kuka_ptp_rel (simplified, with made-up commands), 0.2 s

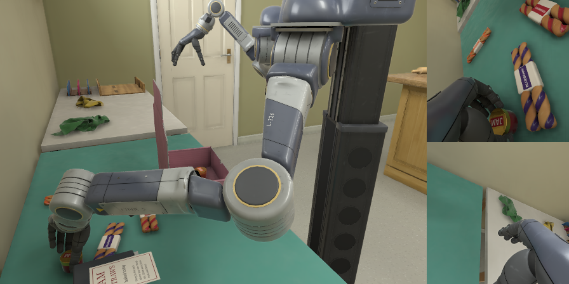R joints 91 76 -45 100 81 -99 -1, 383 -469 356, 0 0 -100, 100 0 0, 96, tips 15 -12 123, 21 106 124, 4 106 125, -13 107 122, -28 104 102. L joints 63 56 -87 70 87 -52 -74, 553 292 27, 24 10 -97, -42 91 0, 40, tips 15 -15 125, 21 -70 126, 4 -69 126, -12 -69 121, -28 -70 109. Torso joints 592. Base. Camera 226 802 485, 4 -94 -35, -100 -4 0

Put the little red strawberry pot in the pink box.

L: PTP_REL {A1 0.12, A2 0.23, A3 0.10, A4 0.33, A5 -0.01, A6 -0.26, A7 0.30}
L: GRIP(37.1)
L: SET_thumb({thumb_x 0.0, thumb_y 1.6, thumb_z 0.0})
L: SET_index({index_x 0.0, index_y 3.9, index_z 0.0})
L: SET_middle({middle_x 0.0, middle_y -2.8, middle_z -0.2})
L: SET_ring({ring_x 0.0, ring_y 3.2, ring_z 0.0})
L: SET_little({little_x -0.1, little_y 3.3, little_z 0.0})
